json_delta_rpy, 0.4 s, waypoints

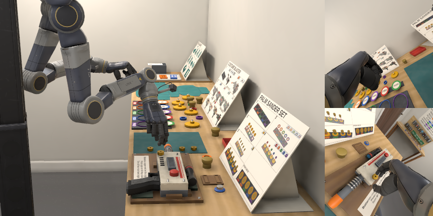R 391 -175 97, 0 0 -100, 5 -100 0, 31, tips 15 24 124, 24 70 125, 7 70 125, -10 40 67, -21 39 60. L 409 277 220, 62 -16 -76, -74 20 -64, 0, tips 21 -44 80, 17 -48 124, 6 -44 74, -10 -40 66, -22 -39 59. Base. Camera -38 -1517 614, 30 91 -27, 95 -31 1

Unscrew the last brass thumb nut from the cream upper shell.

{"right": {"position": {"x": -1.8, "y": -21.6, "z": -8.6}, "rotation": {"roll": 0.0, "pitch": -0.1, "yaw": -11.7}, "thumb": {"thumb_x": 0.1, "thumb_y": -0.1, "thumb_z": 0.0}, "middle": {"middle_x": 0.0, "middle_y": 0.1, "middle_z": 0.0}, "ring": {"ring_x": 0.0, "ring_y": 0.0, "ring_z": 0.1}, "little": {"little_x": 0.3, "little_y": 0.0, "little_z": 0.1}}, "left": {"position": {"x": 0.0, "y": 0.1, "z": -0.1}, "thumb": {"thumb_x": -0.4, "thumb_y": 0.1, "thumb_z": 0.5}, "index": {"index_x": 0.0, "index_y": -0.5, "index_z": 0.3}, "middle": {"middle_x": 0.2, "middle_y": 0.0, "middle_z": 0.2}, "ring": {"ring_x": 0.0, "ring_y": 0.0, "ring_z": -0.1}, "little": {"little_x": 0.0, "little_y": -0.1, "little_z": 0.3}}, "base": {"forward": -0.1, "left": 0.0, "turn_left": 0.0}}
